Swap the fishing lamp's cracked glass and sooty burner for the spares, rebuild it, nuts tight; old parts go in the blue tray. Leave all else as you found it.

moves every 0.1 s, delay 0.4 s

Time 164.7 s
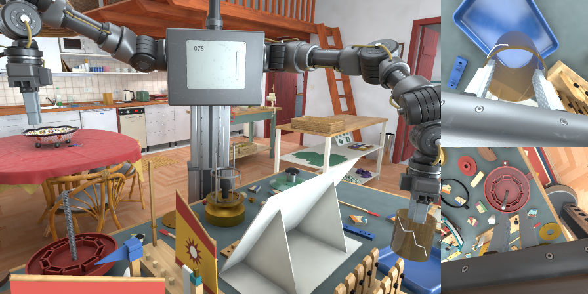C514 R392528408500600500465500594015e356449460 L620591403500600500455500411057e610490456

L498521499500499500500
L497530500
L497530500
L498524501
L498516501
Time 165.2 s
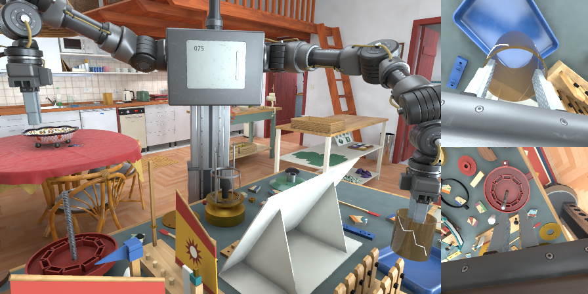C514 R392528409500600500465500594015e356449460 L620592403499600500455500411057e610491456

L498507502
hold
L498501502
hold
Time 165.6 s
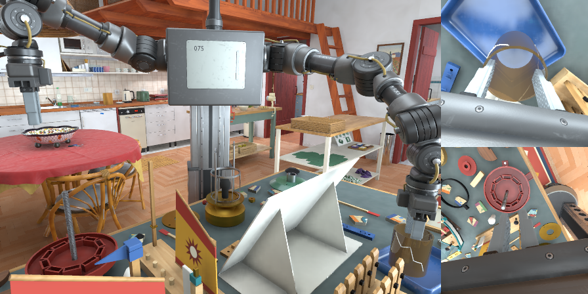C514 R392528408500600500465500594015e356449460 L620603402499600500456500410057e605500454

hold
hold
L498501502500500500490
L497501502500500500490
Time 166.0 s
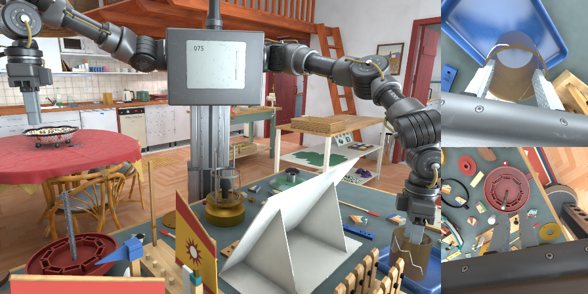C514 R392528409500600500465500594015e356449460 L620605402500600500456500410057e605501454

L498501502500500500490
L498500501500500500495
hold
hold
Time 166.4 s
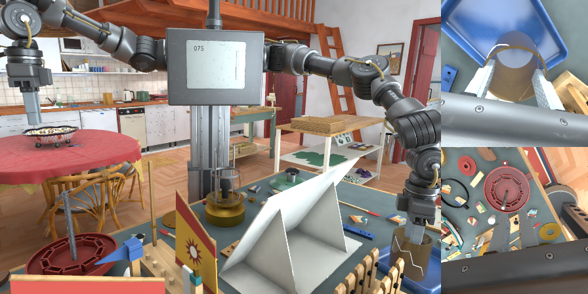C514 R392528409500600500465500594015e356449460 L620605403500600500456500410050e604501454

hold
hold
L498494502
L498482502
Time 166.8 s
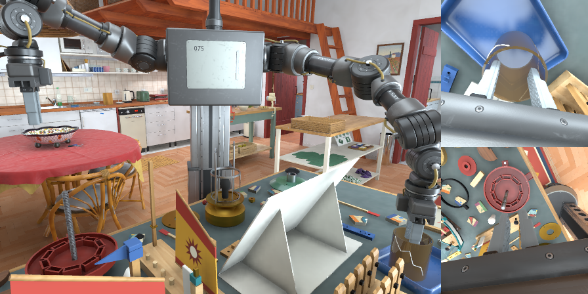C514 R392528409500600500465500594015e356449460 L620605402500600500456500410042e604501454

L498466501
L498451502
L498442501500500500510
L498439502
L498440501
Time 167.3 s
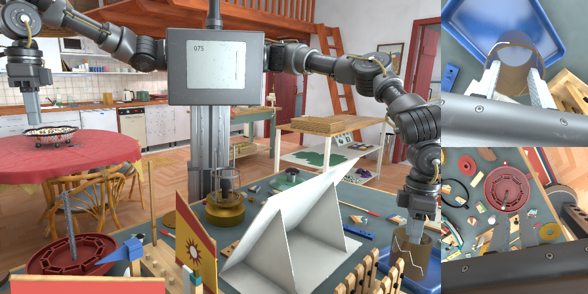C514 R392528408500600500465500594015e356449460 L620601402500600500456500410042e606499455

L497439501
L498440501
L498441501
L494449500e502470508
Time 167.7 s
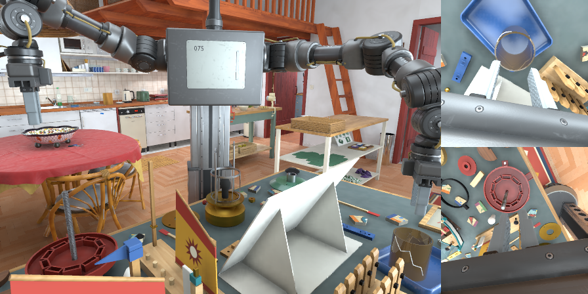C514 R392528409500600500465500594015e356449460 L620579403500600500456500410050e613484458

L485462500500502500500e500476505
L471475499501506500500e499485504
L455485499501510500500
L443490499501513500500
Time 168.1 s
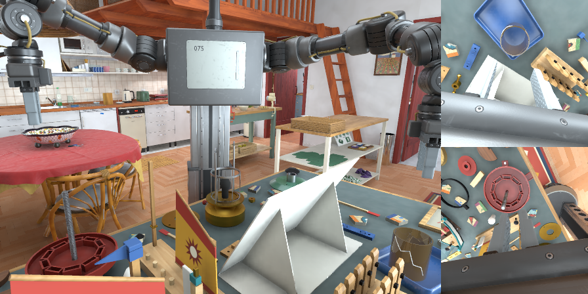C514 R392528409500600500465500594015e356449460 L620556403500600500456500410052e615470461

L438494501500515500500e493491497
L436495504500515500500e491487497
L437497507500515500500
L437497510500515500500
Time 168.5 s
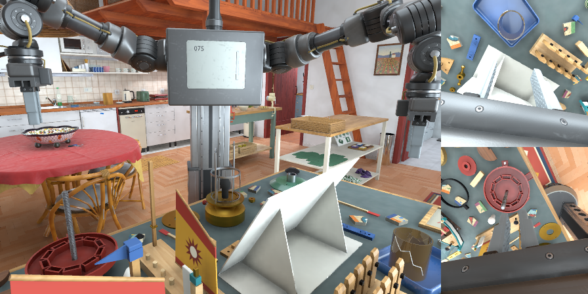C514 R392528409500600500465500594015e356449460 L609546403500600500448500415052e613461461

L439499513500515501500
L440499515500516501500
L442500518501516500500
L441501521501516500500e491496496
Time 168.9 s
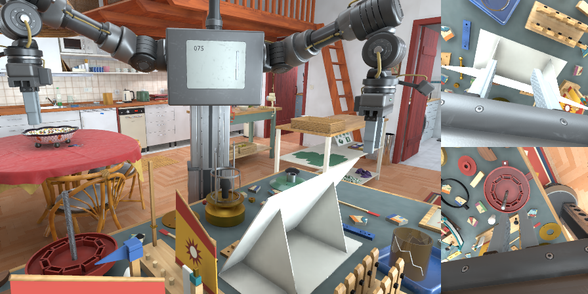C514 R392528409500600500465500594015e356449460 L585544405500600500432500427052e606456457

L442501524500516500500
L444501527500517500500
L446501530500517500500
L448503533501517500500
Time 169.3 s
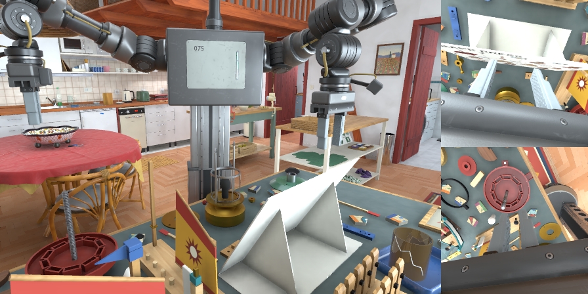C514 R392528409500600500465500594015e356449460 L560543412500600500417500445052e595454452

L450503535501517501500
L452504537501518501500e489498497
L454504540500518500500
L456505544500519500500
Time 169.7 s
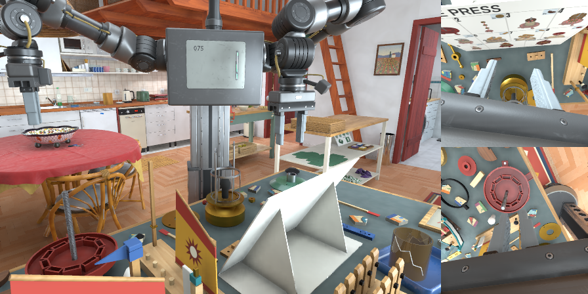C514 R392528409500600500465500594015e356449460 L541543423501600499407500462052e588452449

L459506546500519500500
L463507548501520501500
L467509550501520500500
L471511551501520500500e476502497
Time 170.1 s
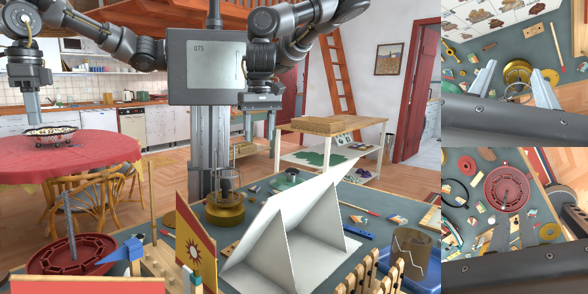C514 R392528409500600500465500594015e356449460 L524545438500600500401500485052e575451445

L474514553500520500500
L479515547500518500500
L486517535500513500500
L492515520501508500500
